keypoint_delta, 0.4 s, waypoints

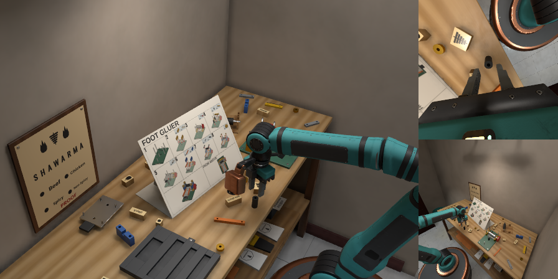R 186 1029 1138, 0 100 0, 63 0 -78, 37. Base. Camera 1110, 1 58 81, 100 -2 0

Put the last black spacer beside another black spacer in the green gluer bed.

R499545499 B500500500
